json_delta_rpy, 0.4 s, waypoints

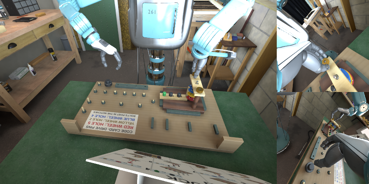R 437 -222 940, 0 0 -100, 18 98 0, 52, tips 15 13 124, 24 80 125, 7 80 125. L 475 182 948, 0 0 -100, 99 -12 0, 24, tips 14 -26 124, 24 -65 125, 6 -64 125. Base. Camera 1029 8 1306, -74 -12 -66, -14 99 -3

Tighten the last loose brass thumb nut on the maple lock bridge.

{"right": {"position": {"x": -0.1, "y": 0.0, "z": -0.3}, "grip": 0.55, "thumb": {"thumb_x": 0.2, "thumb_y": -0.8, "thumb_z": 0.0}, "index": {"index_x": 0.0, "index_y": 0.2, "index_z": 0.0}, "middle": {"middle_x": 0.0, "middle_y": 0.1, "middle_z": 0.0}}, "left": {"position": {"x": 0.0, "y": 2.2, "z": 0.0}, "rotation": {"roll": 0.3, "pitch": -0.2, "yaw": 50.1}, "grip": 0.30, "thumb": {"thumb_x": 1.4, "thumb_y": 1.9, "thumb_z": 0.0}, "index": {"index_x": 0.0, "index_y": -2.5, "index_z": 0.0}, "middle": {"middle_x": 0.0, "middle_y": -4.5, "middle_z": 0.0}}, "base": {"forward": 0.2, "left": 0.0, "turn_left": 0.0}}
